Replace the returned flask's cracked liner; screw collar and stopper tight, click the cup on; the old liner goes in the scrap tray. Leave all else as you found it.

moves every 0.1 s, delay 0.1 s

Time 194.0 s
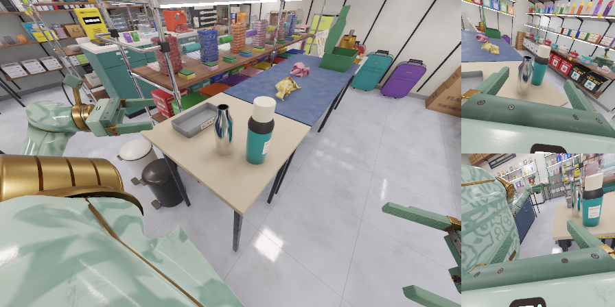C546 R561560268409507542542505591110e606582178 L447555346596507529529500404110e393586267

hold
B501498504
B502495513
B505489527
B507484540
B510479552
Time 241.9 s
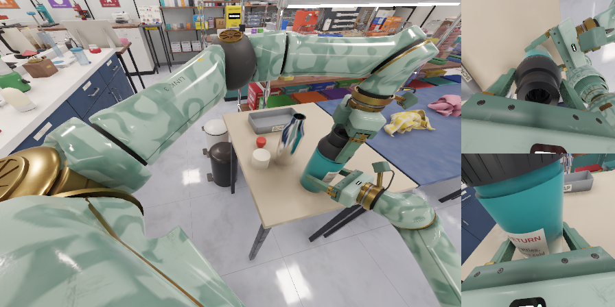C546 R572599331449530580584500554085e595590216 L573573330500600500480500402085e501520331

L499499501500455500500
L499499500500446500500e500508503
L500499500501444500500
L500499500501444501500
L500499500500443500500
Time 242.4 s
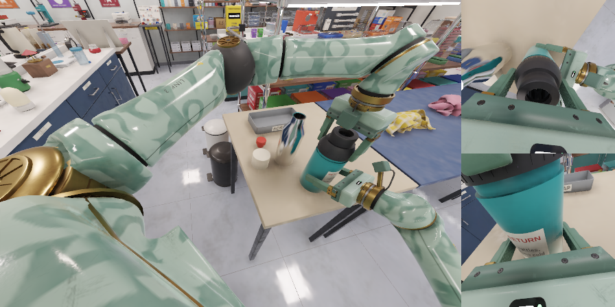C546 R571598331449530580584500554085e595590215 L573573330500600500573500431085e500523332

L499499500500443500500
L499499500500444501500
L500499500500444501500
L500499499500444501500
L500499499500443500500e503509500
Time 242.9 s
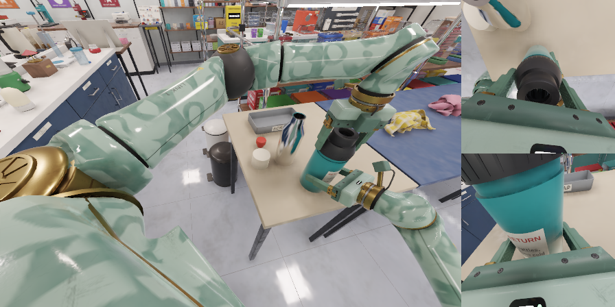C546 R571598331449531580584500554085e595589216 L573572330500600500599500515085e501526333

L500498499500443500500
L500498500500443500500
L500497500499444500500
L500496500499444500500
L500496499500444500500
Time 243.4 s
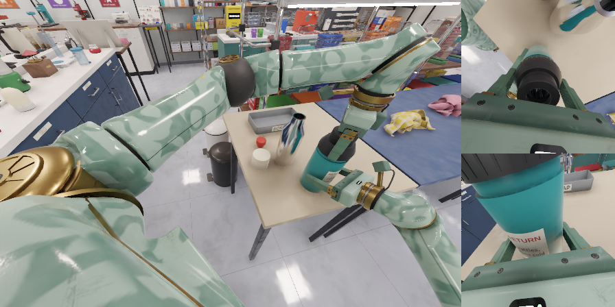C546 R571598331449531580584501554085e595589216 L573572330500600500539500592085e501530332

L500495499500443500500
L500495499500449500500e501509499
L499498499500468500500
hold
hold
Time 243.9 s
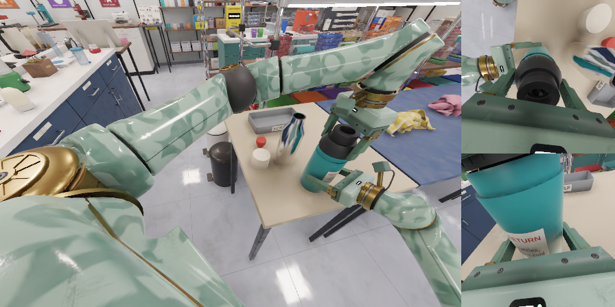C546 R571598331449531580584500554085e595590215 L573571330500600500471500596085e502533332

hold
hold
L500491500
L500481500
L499470499
L497463499500503500500
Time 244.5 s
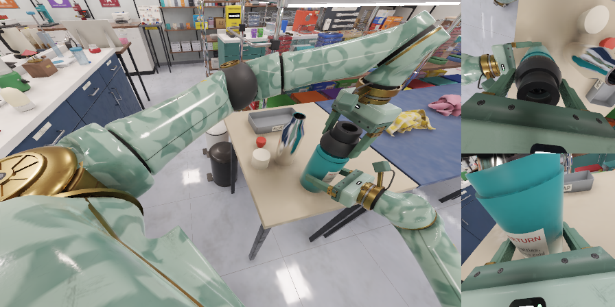C546 R571598331449531580584500554085e595589215 L573566330500600500471500596085e503528331

L489461496500520500500
L478466492500539500500
L464485487500549500500
L456506484500551500500
L458528485499551501500
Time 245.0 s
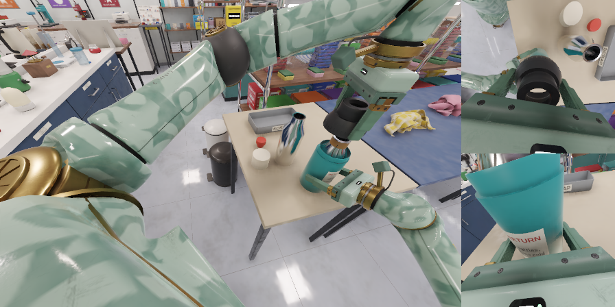C546 R571598331449531580584500554085e595590216 L562553326501600501526499597085e491520337

L466541488499551501500
L473549490500549501500
L477551491500547500500
L480552492500546500500
L481553492500545500500e484529507
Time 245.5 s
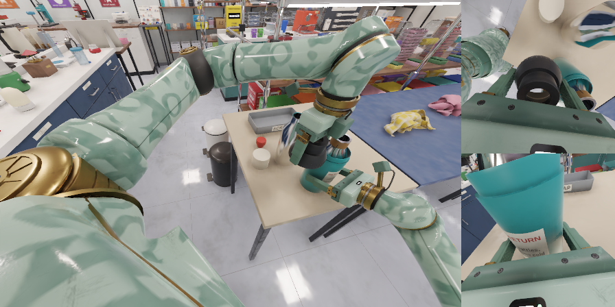C546 R571598331449531580584500554085e595589215 L546578320500600500594499533085e479532345

L482553492500545500500
L483552493500545500500
L487549495500543500500
L492546497500538500500
L496537498500524500500
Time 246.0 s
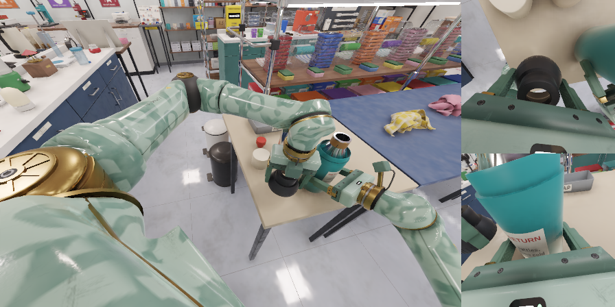C546 R571598331449531580584500554085e596589215 L539603317500600500593500463085e473544346

L498527499
L499519499
L500513500
L500507500
hold
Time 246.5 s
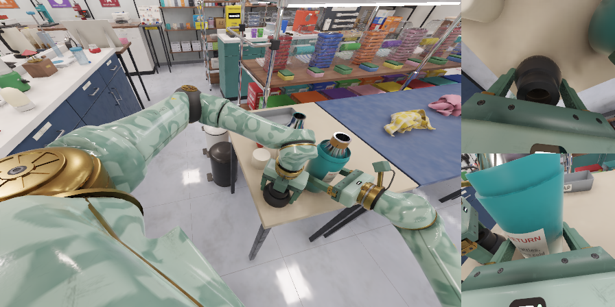C546 R571598331449531580584500554085e596589216 L539614317500600500587500450085e473549346

hold
L500500500500500500500
hold
hold
hold
L500499500500500500500
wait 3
L500499499500500500519
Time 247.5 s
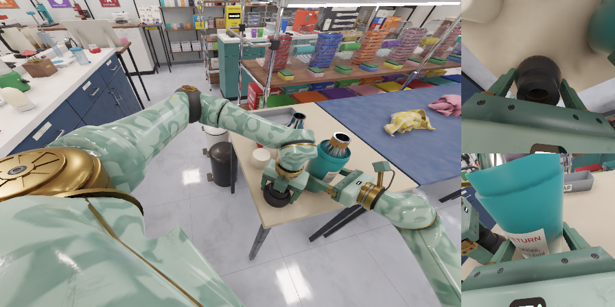C546 R571598331449531580584500554085e595589215 L539614317500600500587500450085e473549346

hold
hold
L499497500500499500500
L499493500
L499484500
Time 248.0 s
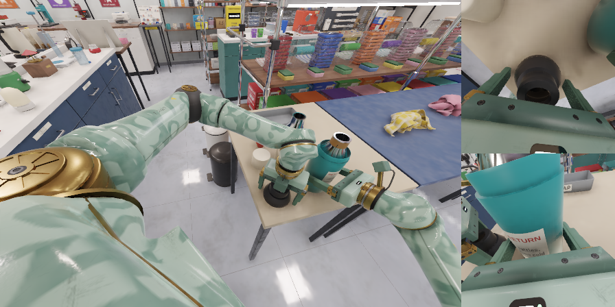C546 R571598331449531580584500554085e595589215 L539613317500600500587500451104e473548346

L499475500
L499469500
L499467500500500500493
L501467501503503496500
L503470502507509491495
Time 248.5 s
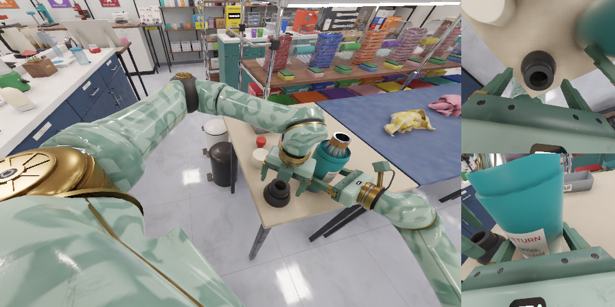C546 R571598331449531580584500554085e595589215 L539598317502600501586499449097e471540347

L507472503509513487500
L510472505510514485496
L513473507511513485500
L516474508511513485496
L517474508511514485500
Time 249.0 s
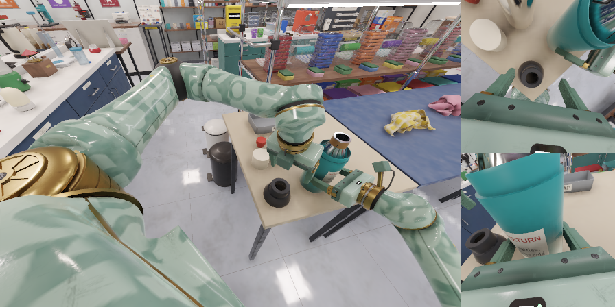C546 R571598331449531580584500554085e596589215 L544584320529594516570490430084e466533348

L518473508511514484496
L518473508511514484500
L518473508510514484495
L517473508510514485500
L517473507511513485496
